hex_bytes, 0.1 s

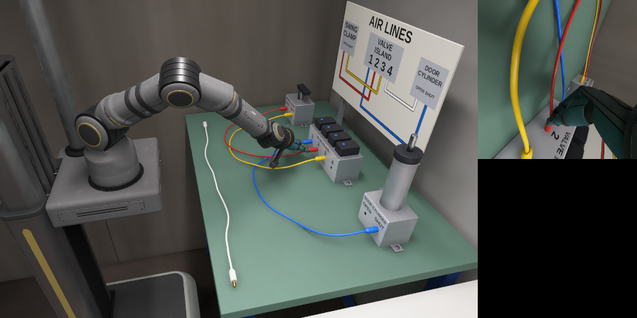R 217 609 918, 86 51 9, -21 18 96, 0, tips 13 34 106, 14 47 106, 5 38 54. Base. Camera 655, 0 58 82, 100 0 0

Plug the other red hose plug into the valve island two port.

7F07F9815800800800FFF7F37C18267E78348338007F3807800800800
